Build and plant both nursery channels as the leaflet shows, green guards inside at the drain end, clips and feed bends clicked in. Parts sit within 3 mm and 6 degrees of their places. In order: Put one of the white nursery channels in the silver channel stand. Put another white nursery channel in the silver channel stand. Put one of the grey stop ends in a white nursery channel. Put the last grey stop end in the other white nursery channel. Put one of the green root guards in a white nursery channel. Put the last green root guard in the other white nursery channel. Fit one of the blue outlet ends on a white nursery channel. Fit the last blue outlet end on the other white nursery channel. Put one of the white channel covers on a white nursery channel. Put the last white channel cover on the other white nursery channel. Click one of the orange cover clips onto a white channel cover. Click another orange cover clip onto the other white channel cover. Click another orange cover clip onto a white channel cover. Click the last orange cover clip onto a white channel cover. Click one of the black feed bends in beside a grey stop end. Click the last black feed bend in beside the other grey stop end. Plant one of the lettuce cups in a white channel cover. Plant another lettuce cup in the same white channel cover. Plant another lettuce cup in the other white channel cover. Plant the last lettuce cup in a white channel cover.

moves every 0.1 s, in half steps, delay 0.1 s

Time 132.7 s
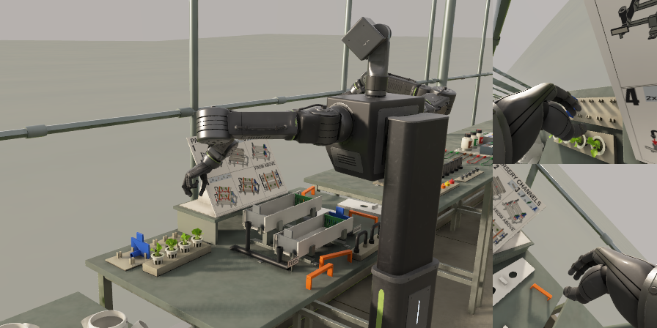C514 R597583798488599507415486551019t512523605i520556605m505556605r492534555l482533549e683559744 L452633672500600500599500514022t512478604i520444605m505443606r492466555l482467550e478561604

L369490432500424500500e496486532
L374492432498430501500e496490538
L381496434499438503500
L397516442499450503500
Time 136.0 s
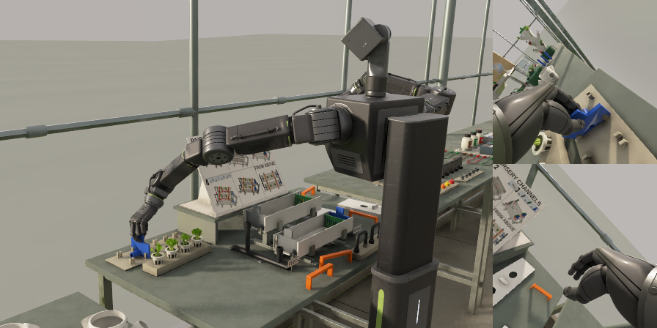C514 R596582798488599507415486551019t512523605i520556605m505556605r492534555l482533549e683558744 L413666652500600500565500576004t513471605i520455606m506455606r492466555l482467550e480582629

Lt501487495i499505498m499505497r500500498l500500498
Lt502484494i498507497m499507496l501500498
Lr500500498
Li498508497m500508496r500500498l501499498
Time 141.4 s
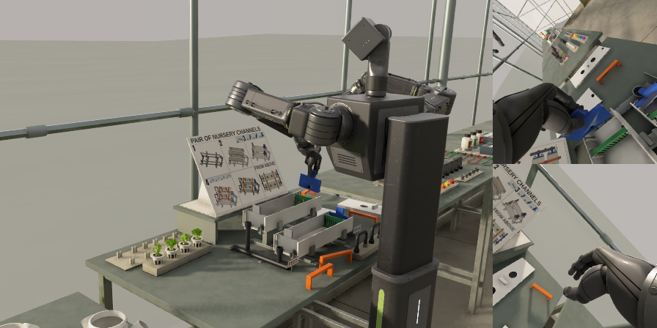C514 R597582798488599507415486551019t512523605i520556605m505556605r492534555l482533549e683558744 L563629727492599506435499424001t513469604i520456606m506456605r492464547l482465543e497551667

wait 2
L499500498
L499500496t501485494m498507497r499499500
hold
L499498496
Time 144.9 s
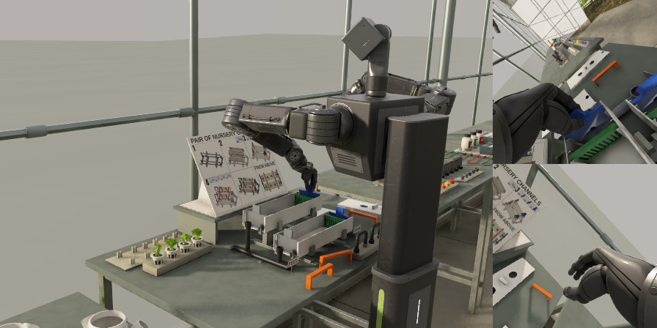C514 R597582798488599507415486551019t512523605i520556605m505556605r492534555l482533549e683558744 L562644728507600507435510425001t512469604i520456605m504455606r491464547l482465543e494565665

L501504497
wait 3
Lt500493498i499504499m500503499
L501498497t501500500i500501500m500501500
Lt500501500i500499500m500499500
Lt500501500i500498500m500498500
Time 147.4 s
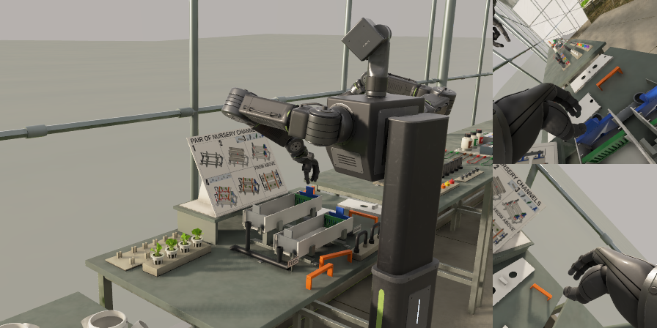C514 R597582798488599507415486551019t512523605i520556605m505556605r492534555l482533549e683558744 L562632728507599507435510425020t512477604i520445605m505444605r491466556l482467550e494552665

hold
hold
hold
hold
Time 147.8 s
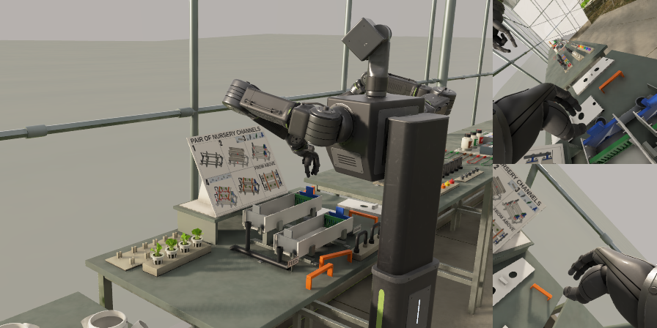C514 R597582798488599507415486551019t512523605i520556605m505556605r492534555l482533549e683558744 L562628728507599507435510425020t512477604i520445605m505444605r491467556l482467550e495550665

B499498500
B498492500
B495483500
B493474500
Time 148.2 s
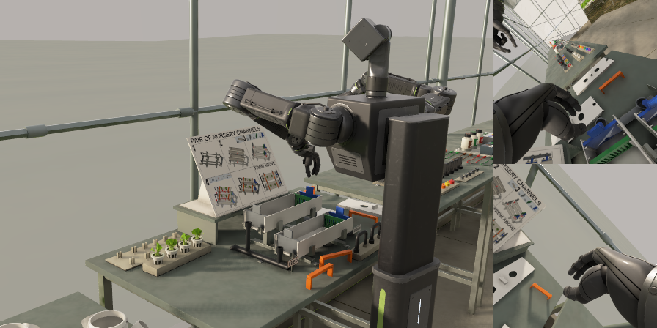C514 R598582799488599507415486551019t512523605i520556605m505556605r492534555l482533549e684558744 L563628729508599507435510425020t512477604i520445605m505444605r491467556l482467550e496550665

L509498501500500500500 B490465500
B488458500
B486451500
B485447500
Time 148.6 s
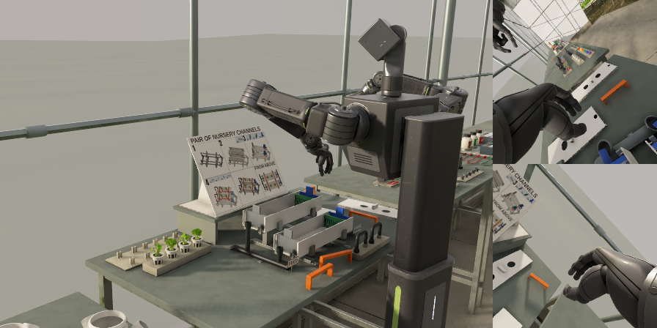C514 R613582805488599507415486551019t512523605i520556605m505556605r492534555l482533549e697559750 L578628735508599507435510425020t512477604i520445605m505444605r491467556l482467550e509550671

B484443500
B483440500
B483439500
B483440501
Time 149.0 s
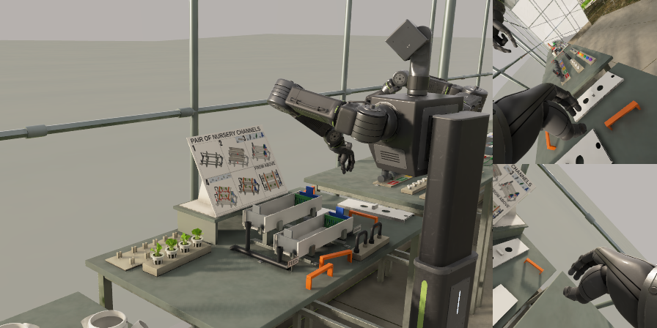C514 R636582815488599507415486551019t512523605i520556605m505556605r492534555l482533549e719558760 L601628745508599507435510425020t512477604i520445605m505444605r491467556l482467550e531550680

B484442500
B485445500
B486450500
B487455500
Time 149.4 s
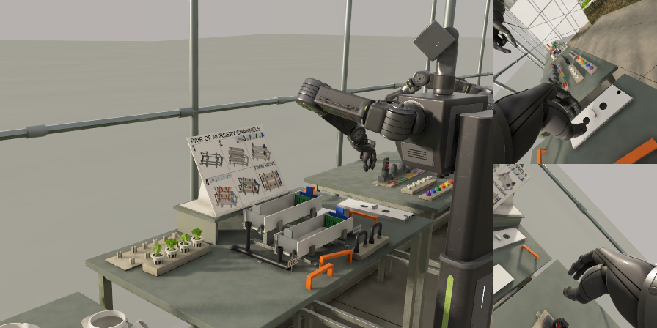C514 R659583825488599507415486551019t512523605i520556605m505556605r492534555l482533549e742558770 L624628755508599507435510425020t512477604i520445605m505444605r491467556l482467550e554550690

B489462500
B492470500
B494480500
B497489500
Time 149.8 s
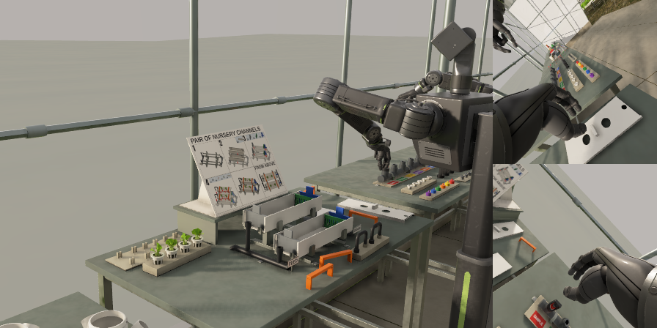C514 R674582832487599507415486551019t512523605i520556605m505556605r492534555l482533549e758558777 L639628761507599507435510425020t512477604i520445605m505444605r491467556l482467550e570550697

hold
hold
hold
hold
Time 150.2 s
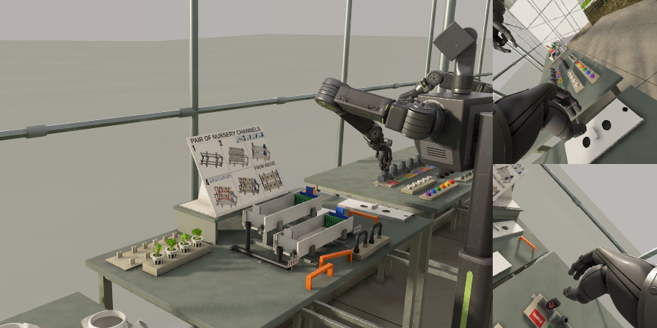C514 R674582832488599507415486551019t512523605i520556605m505556605r492534555l482533549e760558778 L639628762508599507435510425020t512477604i520445605m505444605r491467556l482467550e572550698

hold
hold
hold
hold
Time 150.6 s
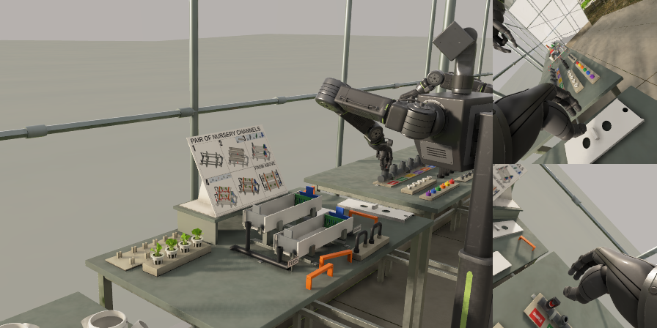C514 R675583832488599507415486551019t512523605i520556605m505556605r492534555l482533549e761558778 L640628762508599507435510425020t512477604i520445605m505444605r491467556l482467550e573550698

L470506501500496500500t501502500i500497500m500497500
L439514509500490500500t501503500i500496500m500496500
R501498497 L406522518498472501500m500497500
L384528523499452503500
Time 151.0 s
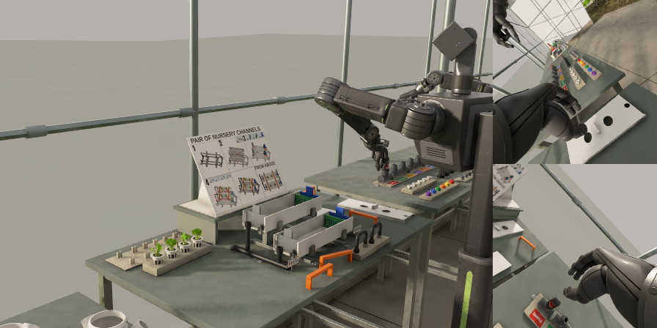C514 R674582832488599507415486551019t512523605i520556605m505556605r492534555l482533549e761558778 L634629763508599507438510422025t513480604i520442605m505441605r491467556l482467550e572549697

L378530523497438503500
L380528522497430503500
L385526520497426503500
L390526521497424503500e483552474
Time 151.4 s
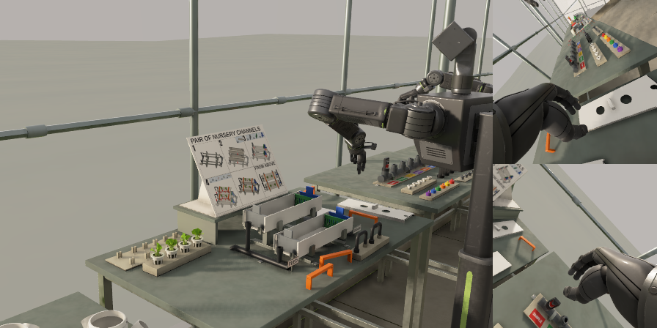C514 R674582832488599507415486551019t512523605i520556605m505556605r492534555l482533549e761558778 L614634768504600507468507406027t513480604i520441605m505441605r491467556l482467550e565558689

L390526522496424501500
L390528522496424501500
L390530522498426501500
L390534522498426501500
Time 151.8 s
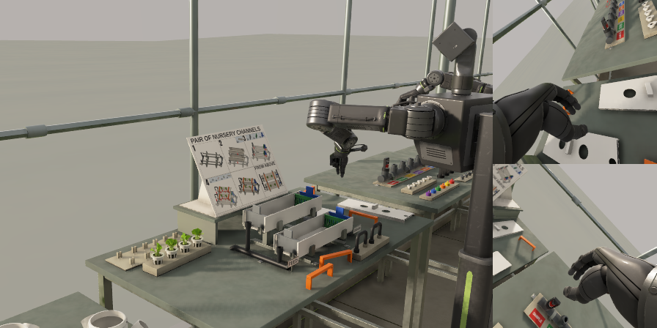C514 R675582832488599507415486551019t512523605i520556605m505556605r492534555l482533549e761559778 L595639772501600505511504401027t513480604i520441605m505441605r491467556l482467550e563566686

L392540522496426501500e515536522
L397544522496424500500e522534532
L400552521496426500500e528540538
L407562520497428499500e535548544
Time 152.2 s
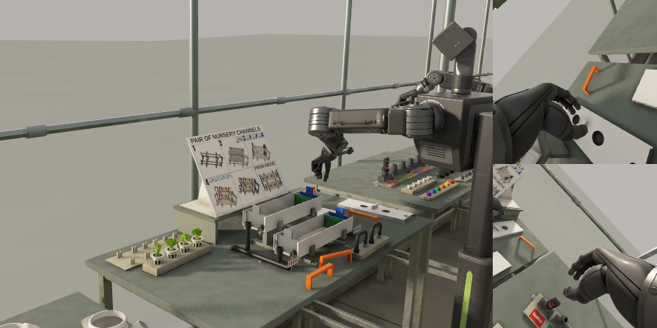C514 R674582832488599507415486551019t512523605i520556605m505556605r492534555l482533549e761558778 L577646776500600502552502414027t513480604i520441605m505441605r491467556l482467550e565572688

L418574516498438501500e540556546
L432586512500450500500e545560542
L455584507500468500500
L475576503500482500500
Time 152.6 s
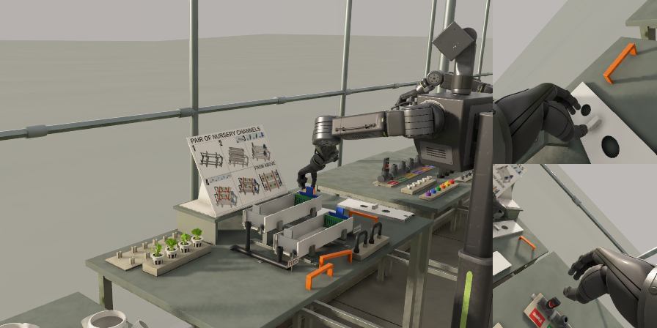C514 R674582832488599507415486551019t512523605i520556605m505556605r492534555l482533549e761559778 L564659779501600500577500437027t513480604i520441605m505441605r491467556l482467550e570581695

L491558499501492502500
L497540499
L501520497
hold
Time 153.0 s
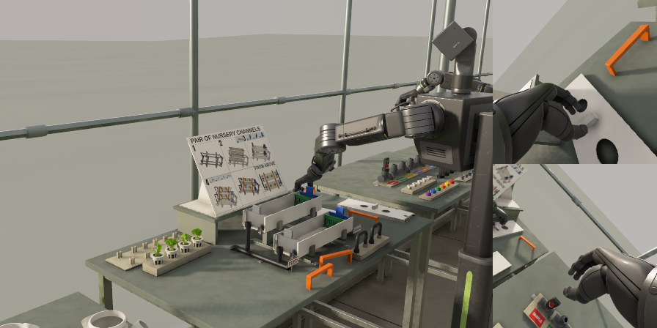C514 R675582832488599507415486551019t512523605i520556605m505556605r492534555l482533549e761558778 L562669779500600500581500441027t513480604i520441605m505441605r491467556l482467550e576588698

hold
hold
L499520498
L500538500
L502544499
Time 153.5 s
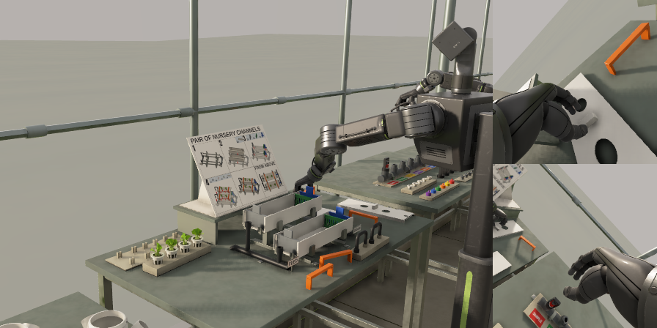C514 R674582832488599507415486551019t512523605i520556605m505556605r492534555l482533549e761558778 L561670779500600500581500441027t513480604i520441605m505441605r491467556l482467550e576589698

L502534499500498500500
hold
hold
hold
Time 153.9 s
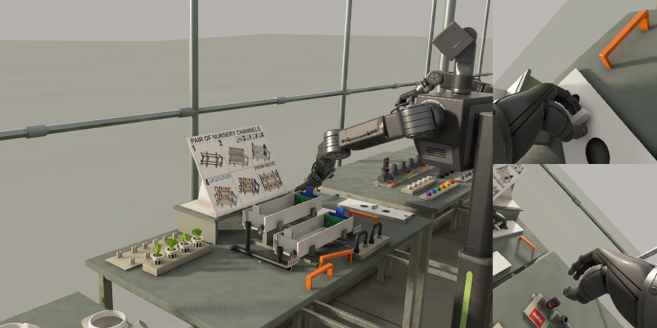C514 R674582832488599507415486551019t512523605i520556605m505556605r492534555l482533549e761558778 L562677780500600500581500442027t513480604i520441605m505441605r491467556l482467550e580594700

hold
Lt500495500i500504500m500505500
hold
Lt500495500i500504500m500505500
Lt500496500i500504500m500505500
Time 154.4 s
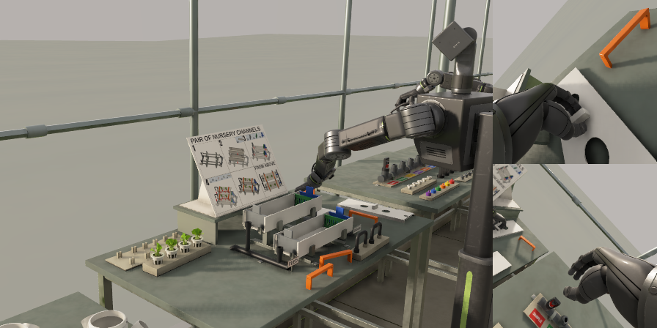C514 R674582832488599507415486551019t512523605i520556605m505556605r492534555l482533549e761558778 L562677780500600500581500442019t513476604i520444605m505445605r491467556l482467550e580594700

Lt500496500i500504500m500505500
Lt500496500i500504500m500505500
Lt499496500i500504500m500505500
Lt499501500i500504501m500501500
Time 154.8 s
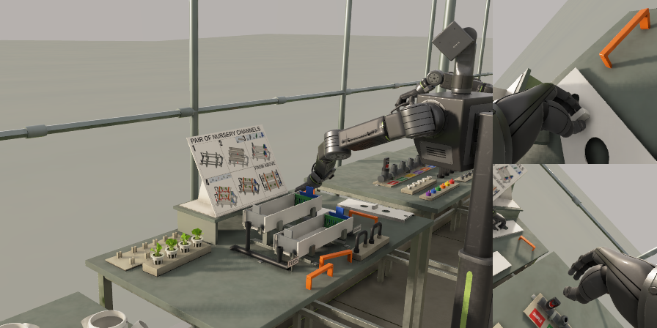C514 R674582832488599507415486551019t512523605i520556605m505556605r492534555l482533549e761558778 L562677780500600500581500442011t513473605i520449605m505450606r491467556l482467550e580594700

Li500504500m500500499
Lt500496499i500501500m500503499
Lt501489497i499502499m500506498r500499499l501500499
Lt502483495i499504498m499508497r500500497l501500498
Lt502483494i499506497m499508496
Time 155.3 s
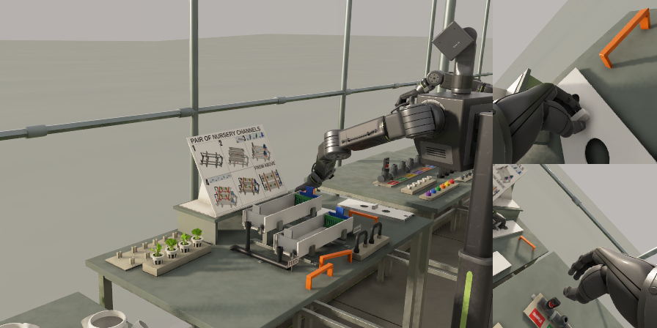C514 R674582832488599507415486551019t512523605i520556605m505556605r492534555l482533549e761558778 L562677780500600500581500442009t513473605i520451606m506451606r491466555l482467550e580594700

Lm499509496l501500498
Lr500500498l501500498
Lt501485495r500500498
Lr500500498l500500498
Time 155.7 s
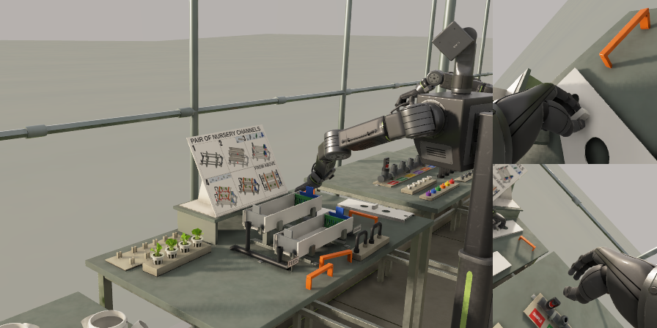C514 R674582832488599507415486551019t512523605i520556605m505556605r492534555l482533549e761558778 L562677780500600500581500442007t513471604i520451605m505451606r492467553l483467547e580594700

hold
L499494496r500500498l500500498
L499470496500502500500
L499438496500504500500r500499498l500499498e470458490
L500398494500512500500e450432477
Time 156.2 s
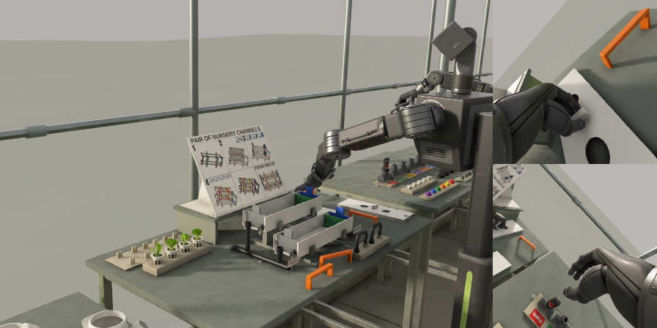C514 R674583832488599507415486551019t512523605i520556605m505556605r492534555l482533549e761558778 L561675780500600500581500441007t513471604i520451605m505452606r492467550l482467545e578592699

L498370490500520500500e440414468
L497354482500534500500e434406449
L494348474499546503500r500499499l500499499e437400439
L492348464499558503500
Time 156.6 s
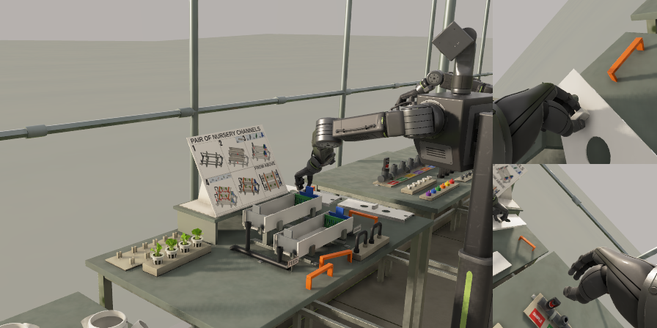C514 R674583832488599507415486551019t512523605i520556605m505556605r492534555l482533549e761559778 L561657779500600500575500434007t513471604i520451605m505452606r492466549l482466544e570581694

L488352453499564503500
L484358439499566503500
L480366424499566503500r500499499l500499500
R500498496 L475382405499566503500e468438377
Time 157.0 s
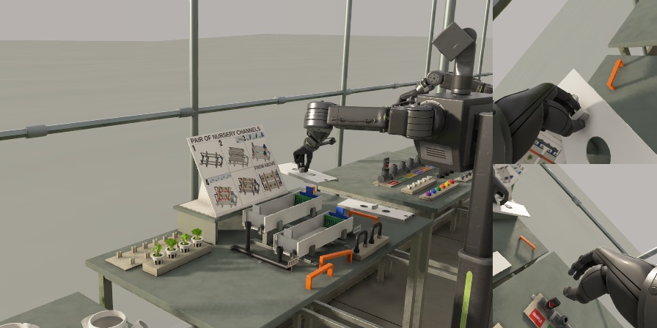C514 R674582832488599507415486551019t512523605i520556605m505556605r492534555l482533549e761559778 L559633772497600500548501412007t513471604i520451605m505452606r492465548l482465543e560565680

L469400390501566502500e476456370
L465426374501568502500e484476364
L460450363501568502500
L459472355501568502500
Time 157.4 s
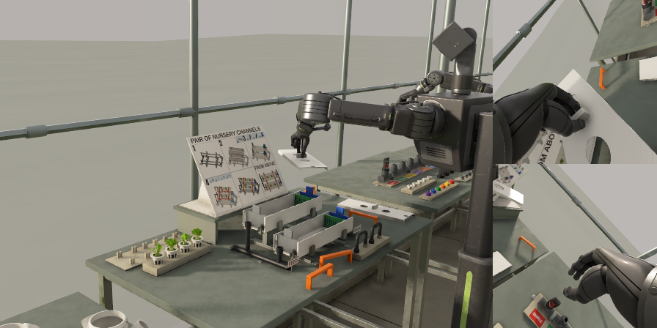C514 R675582832488599507415486551019t512523605i520556605m505556605r492534555l482533549e761559778 L554616755496600501512501401007t513471604i520451605m505452606r492464547l481465543e555557658

L458488353503566501500
L457500351503566501500
L456508352503566501500
L456518354503564501500
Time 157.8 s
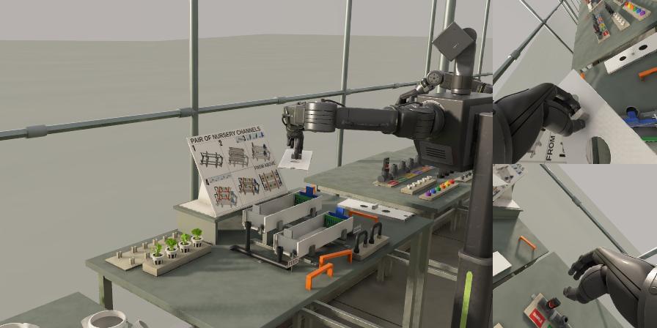C514 R674582832488599507415486551019t512523605i520556605m505556605r492534555l482533549e761559778 L547613731495600504474502404007t513471604i520451605m505452606r492464547l481465543e556561636

L460530357503560501500
L463546370503550501500
L469560390500538500500
L477570421500524500500
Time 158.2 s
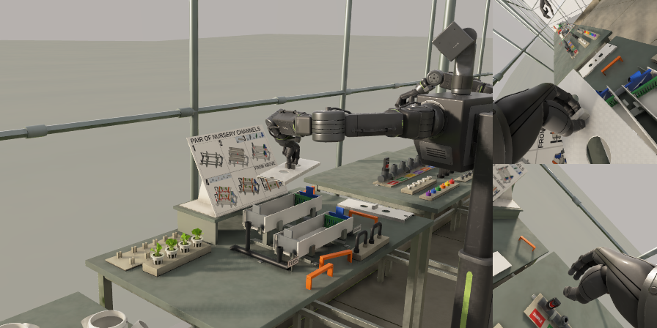C514 R674582832488599507415486551019t512523605i520556605m505556605r492534555l482533549e761559778 L540617708496600507442503418007t513471604i520451605m505452606r492464547l481465543e560565622

L486570450
L495556476
L500540489t500485495m500510495e495504509
Le495496509
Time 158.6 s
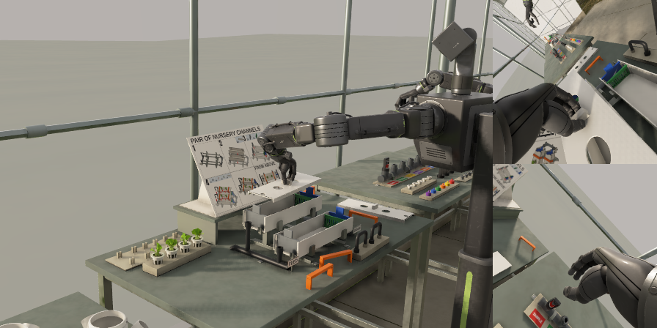C514 R674582832488599507415486551019t512523605i520556605m505556605r492534555l482533549e761559778 L537629698497600508434504425007t513471604i520451605m505452606r492464547l481465543e561567620

hold
L504500499
hold
hold
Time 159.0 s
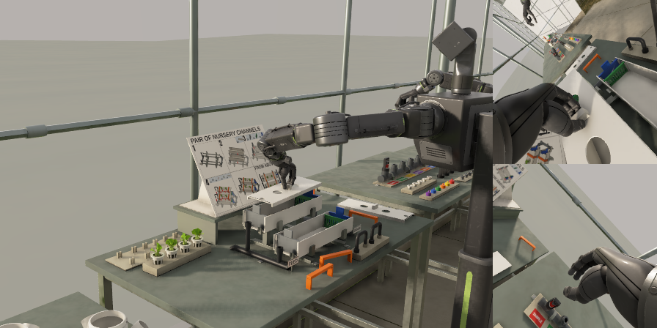C514 R674582832488599507415486551019t512523605i520556605m505556605r492534555l482533549e761558778 L537632697497600507434503425007t513471605i520451605m506452606r492464547l481465543e561567620

hold
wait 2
L503496501
hold
hold
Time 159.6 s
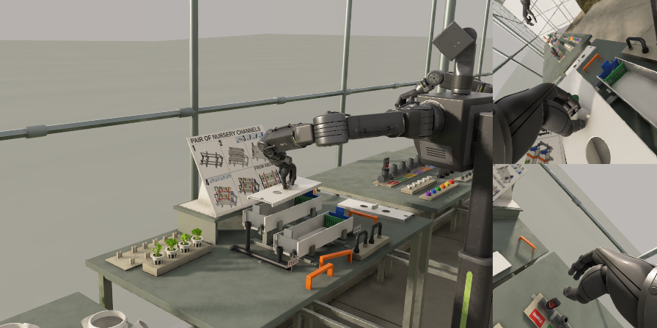C514 R674582832488599507415486551019t512523605i520556605m505556605r492534555l482533549e761558778 L537632697497600507434503425007t513471605i520451605m506452606r492464547l481465543e561567620

hold
L506502498504504505500
L507504497506506509500
L507508497
L506508498503502503500
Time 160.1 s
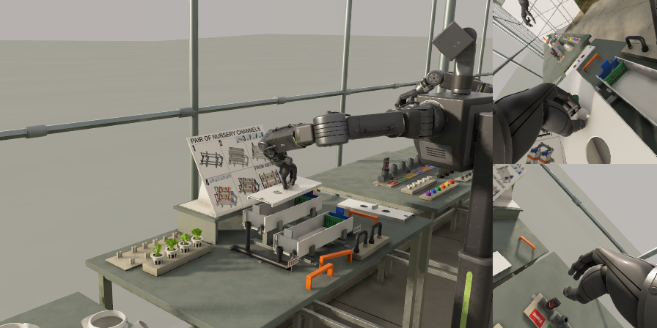C514 R674582832488599507415486551019t512523605i520556605m505556605r492534555l482533549e761558778 L537632698495599509433503426007t513471605i520451605m506452606r492464547l481465543e561567620

L504514499
L503518497
L501520497
L501516497
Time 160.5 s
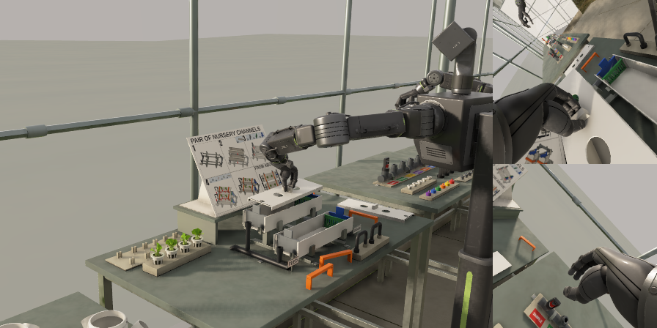C514 R674582832488599507415486551019t512523605i520556605m505556605r492534555l482533549e761558778 L538635698494599510432503426007t513471605i520451605m506452606r492464547l481465543e561568620

L500514496
L498510494
L498514494499500503500
L501518497497500503500
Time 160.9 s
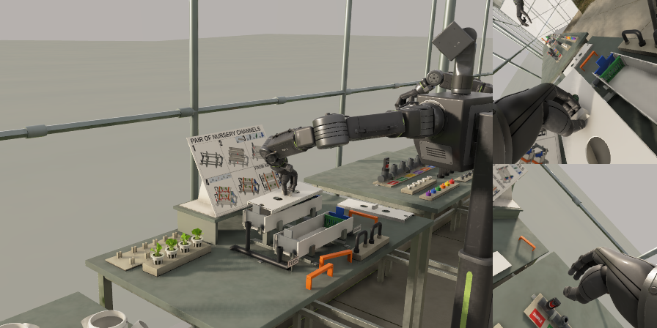C514 R674582832488599507415486551019t512523605i520556605m505556605r492534555l482533549e761558778 L537638697494599510432503427007t513471605i520451605m506452606r492464547l481465543e561568620

L504522500
L505520502497500503500
L500514504
L496508506
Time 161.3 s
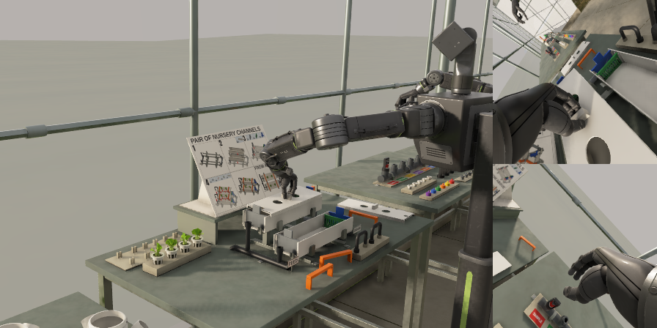C514 R674582832488599507415486551019t512523605i520556605m505556605r492534555l482533549e761558778 L537641697492599509432501426007t513471605i520451605m506452606r492464547l481465543e561569621

L494504507
L492502507497500499500
L493502505496500495500
L496504501493500492500
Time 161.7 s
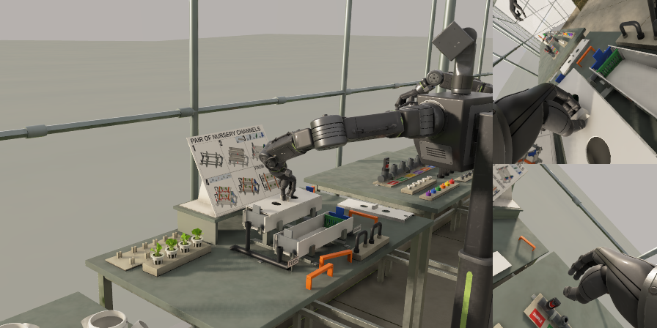C514 R674582832488599507415486551019t512523605i520556605m505556605r492534555l482533549e761558778 L536643698492599508432500426007t513471605i520451605m506452606r492464547l481465543e560570624

L500504500493500492500
L502506499493500492500
hold
hold
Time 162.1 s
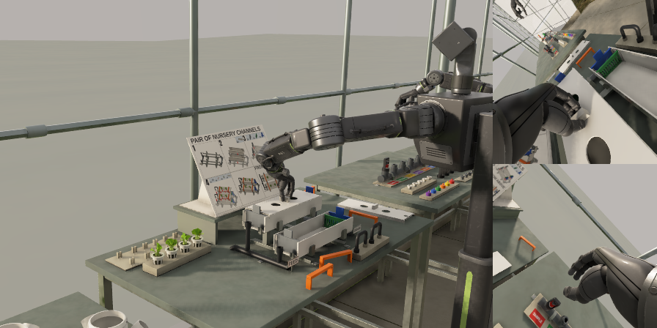C514 R674582832488599507415486551019t512523605i520556605m505556605r492534555l482533549e761558778 L536644699496600504432500426007t513471605i520451605m506452606r492464547l481465543e559570627

Li499505499m499511494
hold
hold
hold
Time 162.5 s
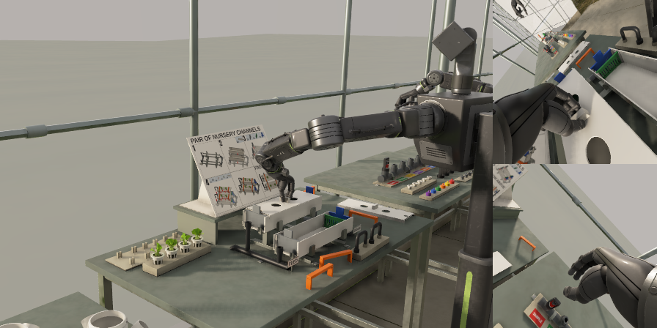C514 R674582832488599507415486551019t512523605i520556605m505556605r492534555l482533549e761558778 L536644699497600503432500426007t513471605i520451605m507452605r492464547l481465543e559571627

hold
hold
L501500497
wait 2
Lt500492498i499502499m498505497
Lt500499500i500500501m500500501
Lt500501500i500499500m500499500
L502500499t500501500i500498500m501499500
Lt500502499i500498499m501498499
Lt500503500i500497500m501497500
